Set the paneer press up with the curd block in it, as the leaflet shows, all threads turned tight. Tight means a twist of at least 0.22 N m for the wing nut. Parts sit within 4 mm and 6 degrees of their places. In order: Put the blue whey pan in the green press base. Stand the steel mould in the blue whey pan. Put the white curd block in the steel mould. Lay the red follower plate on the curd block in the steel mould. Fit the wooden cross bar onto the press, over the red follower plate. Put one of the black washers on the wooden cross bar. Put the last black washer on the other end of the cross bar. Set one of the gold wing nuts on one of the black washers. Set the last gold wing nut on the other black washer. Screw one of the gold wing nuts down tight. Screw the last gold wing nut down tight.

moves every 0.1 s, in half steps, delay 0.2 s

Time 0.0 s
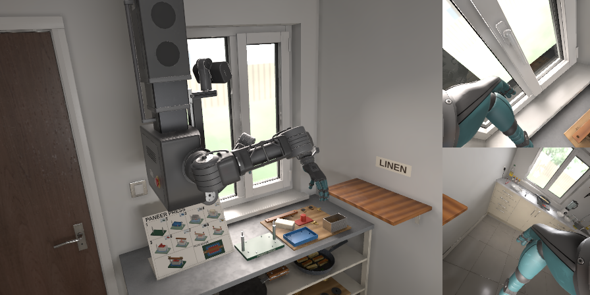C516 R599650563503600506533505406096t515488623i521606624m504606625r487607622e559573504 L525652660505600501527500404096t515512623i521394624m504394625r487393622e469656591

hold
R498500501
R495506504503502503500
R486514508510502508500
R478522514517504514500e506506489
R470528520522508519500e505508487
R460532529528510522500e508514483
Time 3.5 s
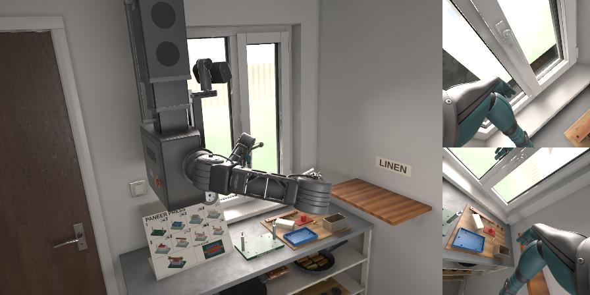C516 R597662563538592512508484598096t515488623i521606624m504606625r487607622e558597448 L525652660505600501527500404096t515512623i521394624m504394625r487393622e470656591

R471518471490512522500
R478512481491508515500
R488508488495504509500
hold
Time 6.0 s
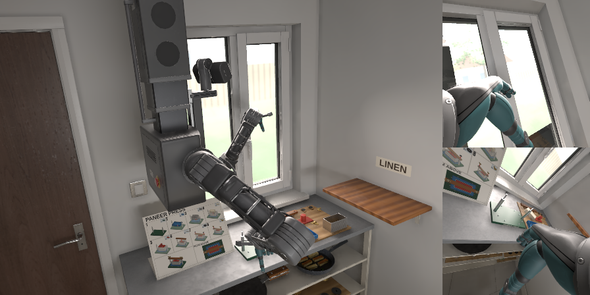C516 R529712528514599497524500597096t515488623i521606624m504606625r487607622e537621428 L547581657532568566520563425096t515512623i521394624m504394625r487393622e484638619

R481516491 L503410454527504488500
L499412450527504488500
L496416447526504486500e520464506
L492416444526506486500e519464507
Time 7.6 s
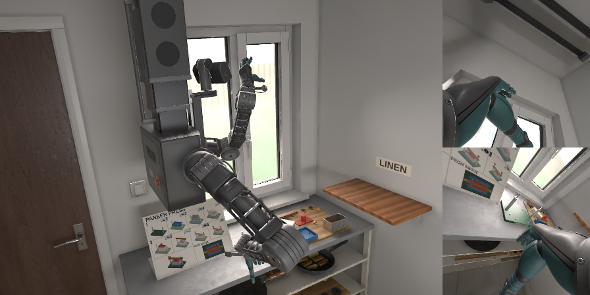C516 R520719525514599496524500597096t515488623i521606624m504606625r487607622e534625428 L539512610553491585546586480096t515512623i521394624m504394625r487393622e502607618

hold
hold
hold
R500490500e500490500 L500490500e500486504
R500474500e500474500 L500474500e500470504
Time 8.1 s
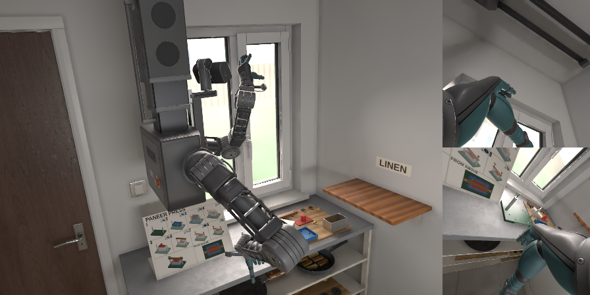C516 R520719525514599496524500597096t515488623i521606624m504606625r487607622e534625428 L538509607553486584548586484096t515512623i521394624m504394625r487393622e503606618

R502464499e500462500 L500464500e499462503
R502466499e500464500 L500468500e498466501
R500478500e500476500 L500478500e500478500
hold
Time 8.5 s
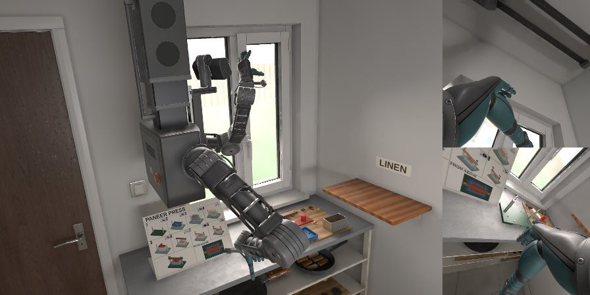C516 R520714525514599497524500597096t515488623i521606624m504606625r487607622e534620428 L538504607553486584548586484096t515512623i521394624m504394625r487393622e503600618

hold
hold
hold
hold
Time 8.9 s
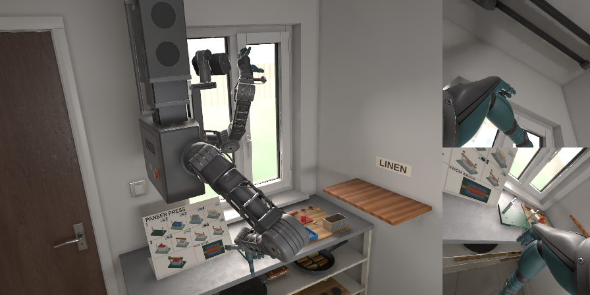C516 R520712525514599496524500597096t515488623i521606624m504606625r487607622e534617428 L538501607553486584548586484096t515512623i521394624m504394625r487393622e503598618

B502500502
B508500508
B517500519
B528499530
B537498539
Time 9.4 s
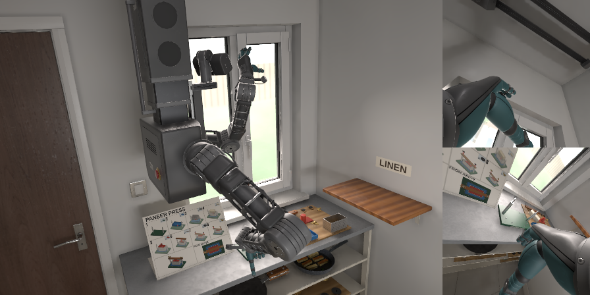C516 R522712526514599497523500597096t515488623i521606624m504606625r487607622e536617429 L539501609552487585548586484096t515512623i521394624m504394625r487393622e503598619

B546497547
B553495555
B559492561
B562489566
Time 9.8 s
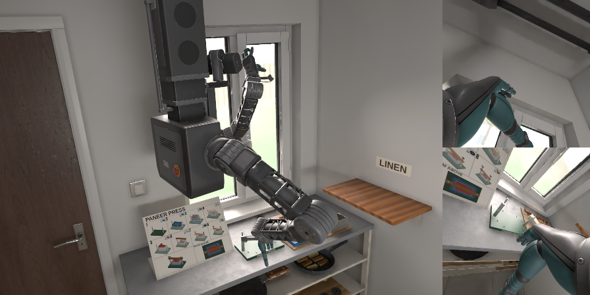C516 R537712543514599498510500599096t515488623i521606624m504606625r487607622e560617446 L544501627541486590550586490096t515512623i521394624m504394625r487393622e506598631

B565485568
B566481569
B564478569
B560476568
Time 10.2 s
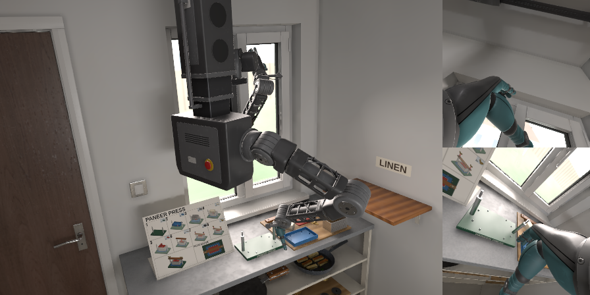C516 R560712569514599501490500600096t515488623i521606624m504606625r487607622e600617478 L550501653522486597551586501096t515512623i521394624m504394625r487393622e512598650

B556474564
B550474558
B542475551
B534478543
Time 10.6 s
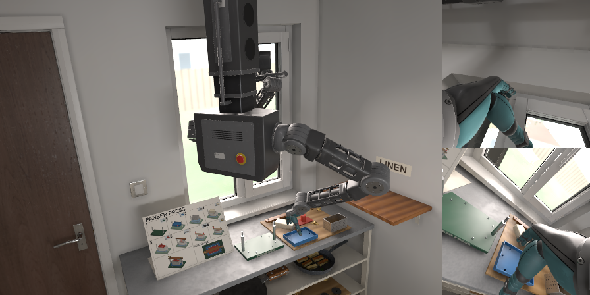C516 R578712592514599504473500596096t515488623i521606624m504606625r487607622e638617515 L553501672505486599550586510096t515512623i521394624m504394625r487393622e516598665

B526482534
B518486524
B510492514
hold
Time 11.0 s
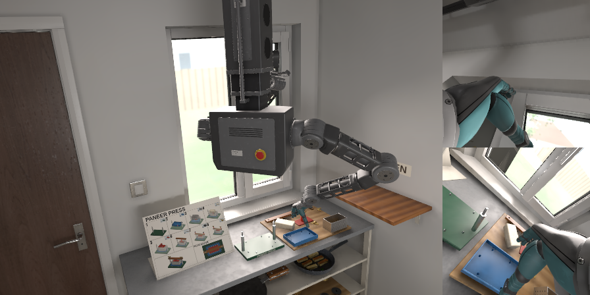C516 R591711610513599506459500591096t515488623i521606624m504606625r487607622e660617540 L554501685490486599548586517096t515512623i521394624m504394625r487393622e519598672

hold
hold
hold
hold
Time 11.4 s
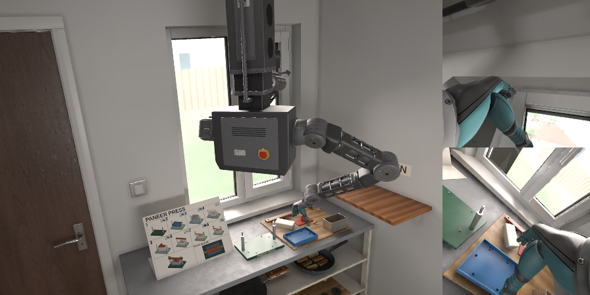C516 R592712611513599506458500591096t515488623i521606624m504606625r487607622e663617544 L554501686489486598548586517096t515512623i521394624m504394625r487393622e519598673

hold
Ri500501500
Rt500495498i500507497m500503498r500501499
Rt499487494i500516492m500511494r500507496
Rt498481488i500521485m500515490r500512493
Rt499481486i500519485m500520485r500519487
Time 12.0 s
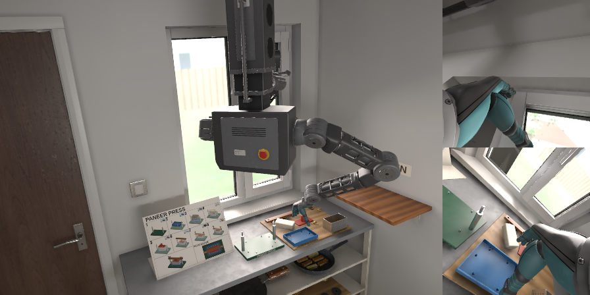C516 R592712611513599506458500591096t515488623i521606624m504606625r487607622e663617544 L554501686489486598548586517096t515512623i521394624m504394625r487393622e519598673

Rt500488489m500514489r500514490
Rr500508493
Rm500503498r500506495
Rt501499499
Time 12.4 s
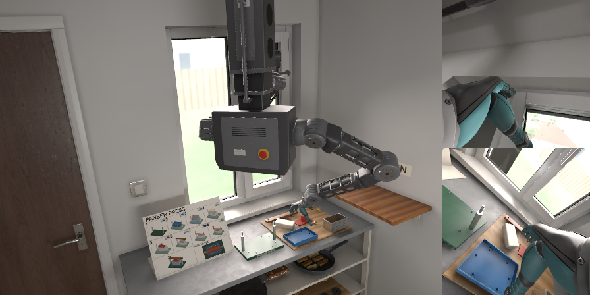C516 R592712611513599506458500591096t514465609i521629609m504628610r487625610e663617544 L554501686489486598548586517096t515512623i521394624m504394625r487393622e519598673

R500508500t501506505i500489508m500490508r500490508
R498526501t501512509i500487510m500487510
R497542503i500487510m500487510r500487509
R497548503500498500500t500509506i500490507m500490507r500495504
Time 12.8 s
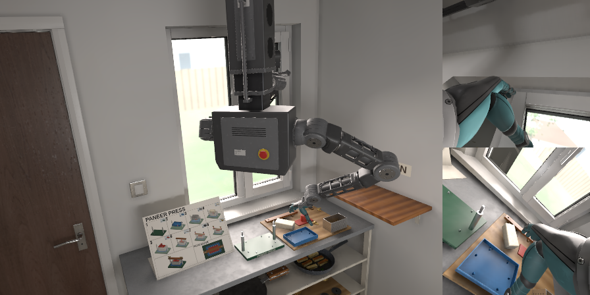C516 R592712611513599506458500591096t515464607i521630607m504630609r487630605e663617544 L554501686489486598548586517096t515512623i521394624m504394625r487393622e519598673

R499540503t500506503i500495503m500495503r500495503
R501520502t500504502i500496502m500496502r500496503
Rt500503502i500498501
Rt500503503
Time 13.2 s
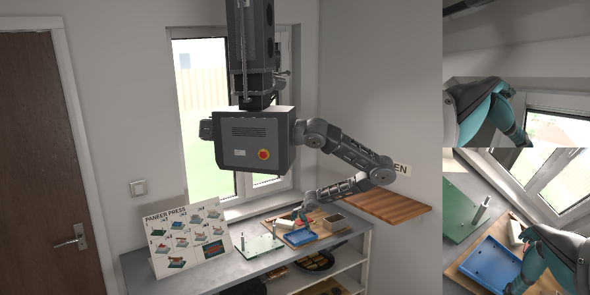C516 R592721612513599506457500590096t515477617i521613620m504614621r487616617e660622546 L554501686489486598548586517096t515512623i521394624m504394625r487393622e519598673

Rt500502501i500496502m500497501
R500502500t500494496i500500501m500500501
R497516499t500502501i500501500m500501500
R494532496t500502501
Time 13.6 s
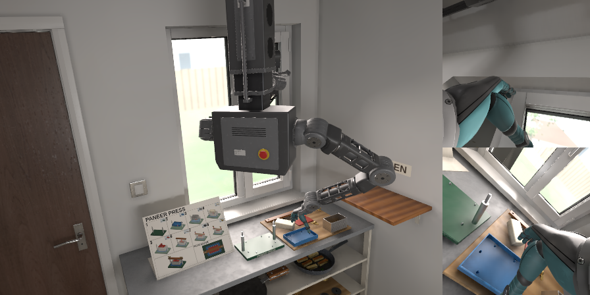C516 R592722612513599506457500590096t515482620i521611621m504611622r487612619e660623546 L554501686489486598548586517096t515512623i521394624m504394625r487393622e519598673

R494544496500502500500t502504502
R497548497t500501500e482524508
R500544500e484520509
R503538501e487518506
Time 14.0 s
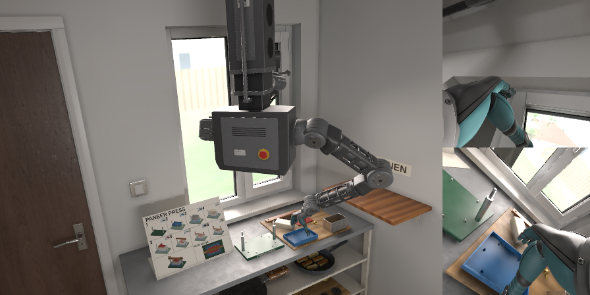C516 R591726612513599506458500591096t515482620i521611621m504612622r487612619e658626547 L554501686489486598548586517096t515512623i521394624m504394625r487393622e519598673

R500524500
R500508500
hold
hold
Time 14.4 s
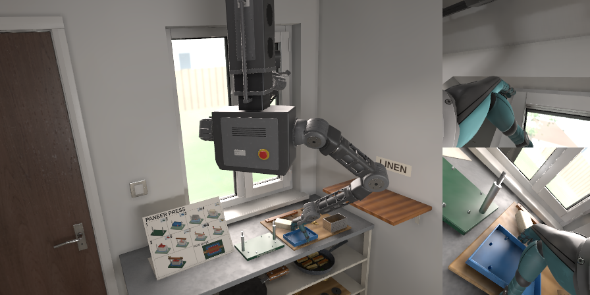C516 R591736611513599506458500591096t516482620i521612621m504612622r487612619e655630548 L554501686489486598548586517096t515512623i521394624m504394625r487393622e519598673

Rt500502501i500496502m500496502r500496502
Rt499510504i500488504m500488503r500487503
Ri500488504m500488503
Rt500509503i500491502m500489501
Rt500495498i500506498r500499500
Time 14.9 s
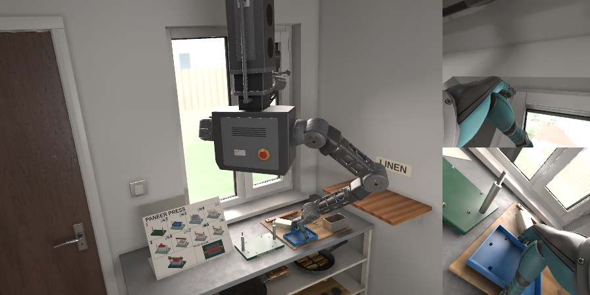C516 R591736611513599506458500591096t515485621i521607623m504608624r488607621e655630548 L554501686489486598548586517096t515512623i521394624m504394625r487393622e519598673

Rt500504501i500493502m500498501r500499500
Rt500517503i500486503m500496501r500497501
Rt500530504i500478503m500494501r500495501
Ri499483502m500493500
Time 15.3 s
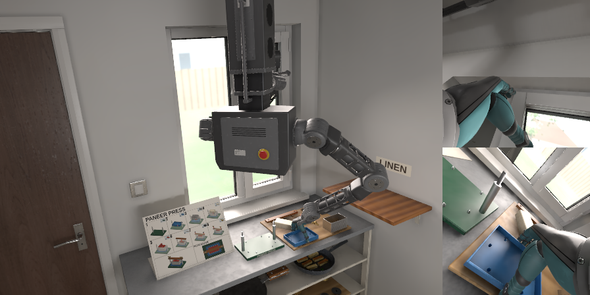C516 R591736611513599506458500591096t515486622i521604624m504600625r487601622e655630548 L554501686489486598548586517096t515512623i521394624m504394625r487393622e519598673

Rt500528503i499482502m500492500r500497500
Rt500528503
Rt500527503r500496500
hold
R501492502
R501478502
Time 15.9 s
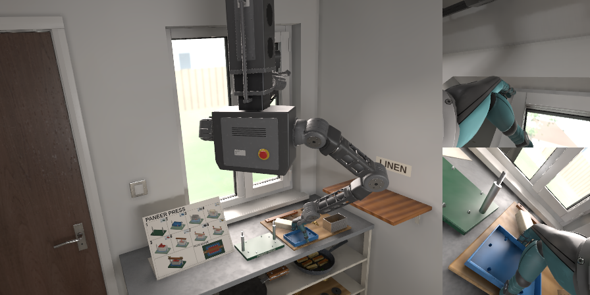C516 R591736611513599505458501591096t515489623i521599625m504600626r487600622e655630548 L554501686489486598548586517096t515512623i521394624m504394625r487393622e519598673

R500458500r501495501
R500442500
R498424501
R500410500e529454491
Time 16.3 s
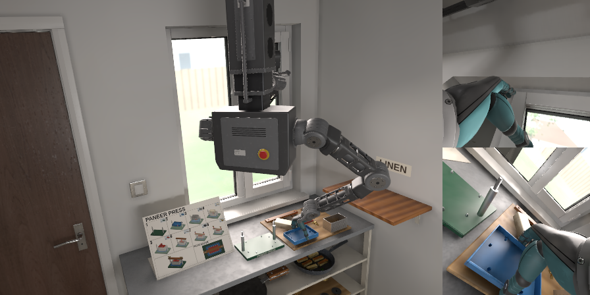C516 R591731611513599505458500591096t515489623i521599625m504600626r487600621e657628547 L554501686489486598548586517096t515512623i521394624m504394625r487393622e519598673

R500400500e531448490
R498400501e525452488
R474416496e511478495
R442440489t498528503i500482502m501492500e495510509
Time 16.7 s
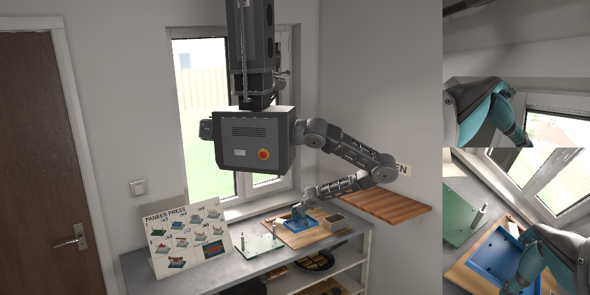C516 R591712611513599506458500591096t516489623i521599625m504600626r488600622e663618545 L554501686489486598548586517096t515512623i521394624m504394625r487393622e519598673

R416470485e479544525
R406492481e463566534
R400504479e450576536
R398504478e441576534
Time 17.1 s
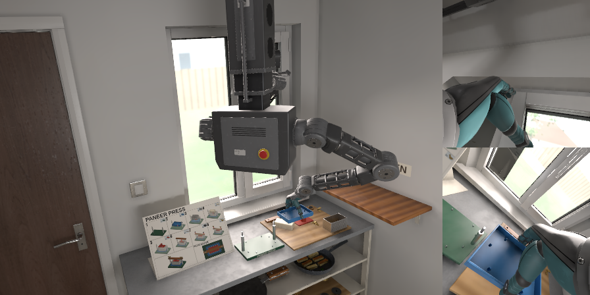C516 R580699609513599506458500591096t515489623i521599625m504600625r488600622e662619546 L554501686489486598548586517096t515512623i521394624m504394625r487393622e519598673

R399506480e433574531
R398506478500498500500e427570529
R398504478e421566525
R399504480e417560520
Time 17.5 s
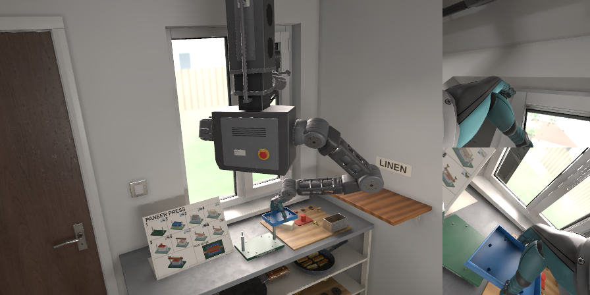C516 R559700605513599506458500591096t515489623i521599625m504600625r488600622e650635554 L554501686489486598548586517096t515512623i521394624m504394625r487393622e520598673

R413520483e424550512
R432542485e437536507
R461560491e460522503
R486572498e479510498
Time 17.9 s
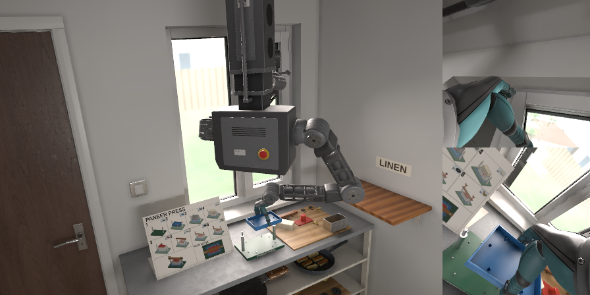C516 R538702601513599506458500591096t515489623i521599625m504600625r488600622e633648558 L554501686489486598548586517096t515512623i521394624m504394625r487393622e519598673

R499578498e489506496
R502578499t500528503r500495501e488506497
R500566500e488506499
R502550499e489504501
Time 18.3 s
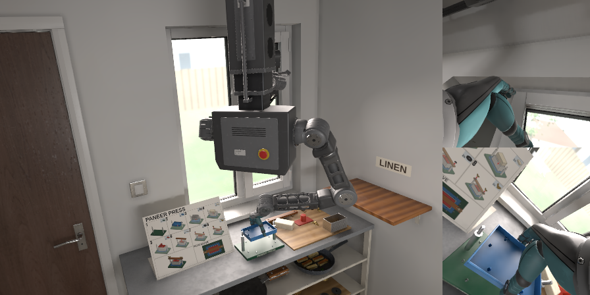C516 R533717599513599506458501591096t515489623i521599625m504600625r488600622e626652558 L554501686489486598548586517096t515512623i521394624m504394625r487393622e519598673

R502530499
hold
hold
hold
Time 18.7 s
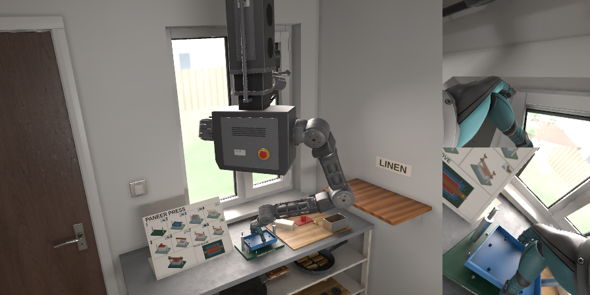C516 R533728600513599506458500591096t515489623i521599625m504600625r488600622e624653558 L554501686489486598548586517096t515512623i521394624m504394625r487393622e519598673

R498504501
R495510504
R495516504502502499500
R498516501
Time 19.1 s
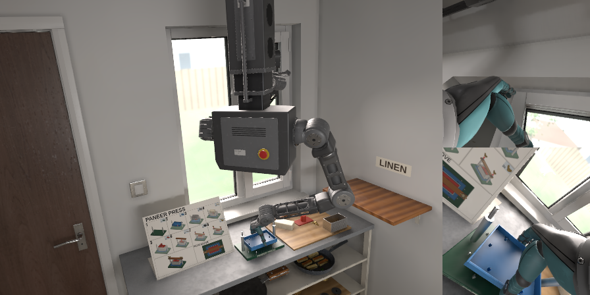C516 R533729600513599506458500591096t515489623i521599625m504600625r488600622e623653558 L554501686489486598548586517096t515512623i521394624m504394625r487393622e519598673

R502516499
R501516502
hold
R499504498
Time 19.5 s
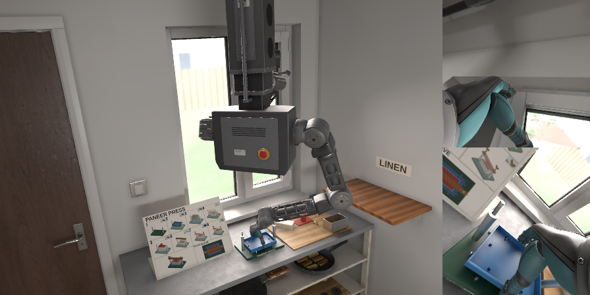C516 R532732600513599506458500591096t515489623i521599625m504600625r488600622e621654558 L554501686489486598548586517096t515512623i521394624m504394625r487393622e519598673

R500502500
hold
R500502500500500500500t501521503i499487502m500494500r500497501
Rt500507502i500496501m500498500r500499500
Rt500499500i500501500m500501500r500501500
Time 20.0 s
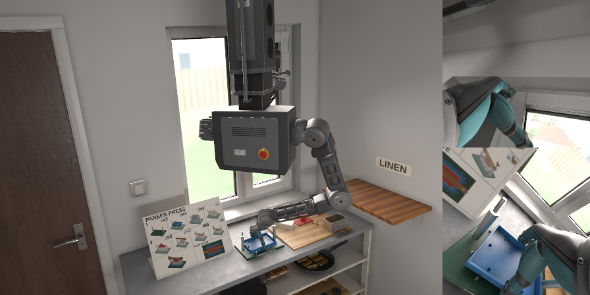C516 R532734600513599506458500591096t514489623i521599625m504600625r488600622e621654558 L554501686489486598548586517096t515512623i521394624m504394625r487393622e519598673

Rt500497499i500503500m500503500r500503500
Rt500497499i500504499m500505500r500504500
Rt501494497i500509496m500510497r500509498
Rt501496498m500507498
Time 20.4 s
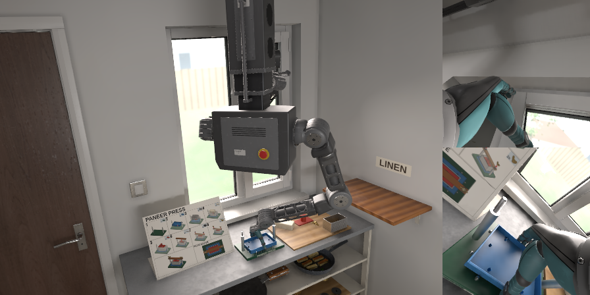C516 R532734600513599506458500591096t514486622i521603625m504602625r488603622e621654558 L554501686489486598548586517096t515512623i521394624m504394625r487393622e519598673

Rt500499499i500505498
R500498500t501501501
R500490500
R500480500t501501501
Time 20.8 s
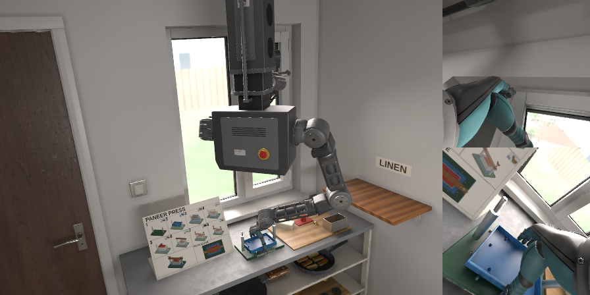C516 R532734600513599506458500591096t515482620i521611621m504610623r488610620e621654558 L554501686489486598548586517096t515512623i521394624m504394625r487393622e519598673

R500470500t499501500
R500462500e513496505
R500462500
R501468502
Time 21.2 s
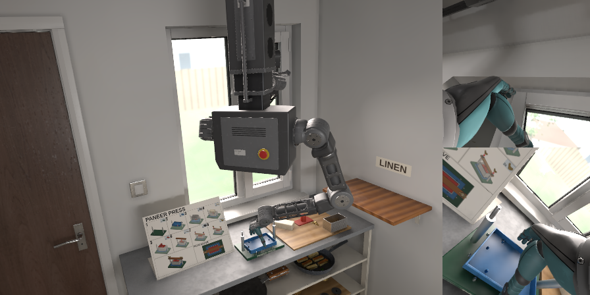C516 R532730600513599506458500591096t516483621i521610622m504610623r488611620e622653557 L554501686489486598548586517096t515512623i521394624m504394625r487393622e519598673

R500482500
hold
hold
hold
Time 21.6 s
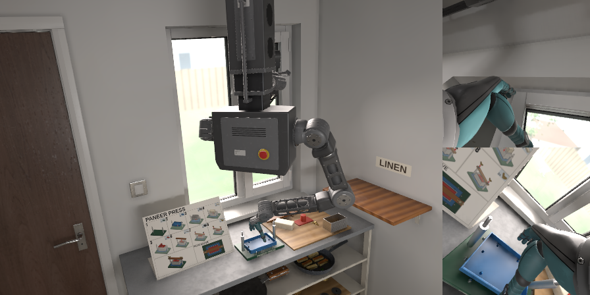C516 R532723600513599506458500591096t515483621i521610622m504610623r488611620e624653558 L554501686489486598548586517096t515512623i521394624m504394625r487393622e519598673

Rt500501500i500499501r500499500
Rt500502501i501498501m501499500r500479501
Rt500503502i502496502m502498501r500447489
Rt500503502i502496502m502497502r502435460
Rt500503501m501497502r503456450
Rr502483463
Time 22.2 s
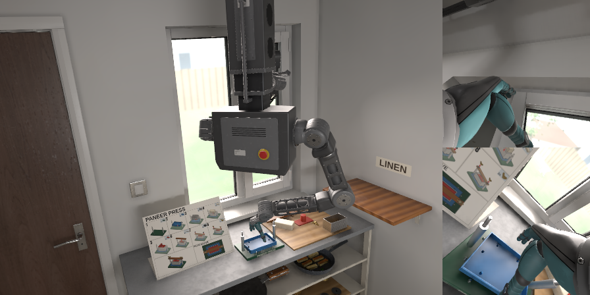C516 R532723600513599506458500591096t515485622i522608623m505609624r487585620e624653558 L554501686489486598548586517096t515512623i521394624m504394625r487393622e520598673

hold
Rr500499493
Rr500500495
hold
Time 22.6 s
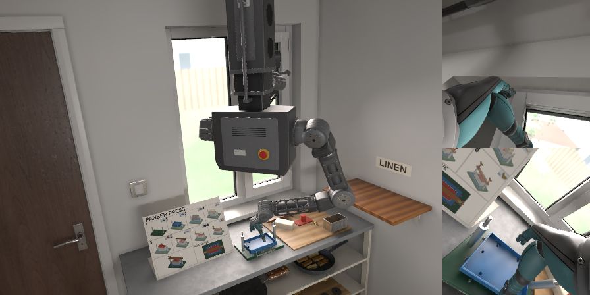C516 R532723600513599506458500591096t515488623i523606624m506607625r490540572e624653558 L554501686489486598548586517096t515512623i521394624m504394625r487393622e519598673

R502496499t500508502i500495501m500495500
R508478503501500497500
R523462512502500495500t500507501i500494501
R551466525505500487500i500496500m500495500
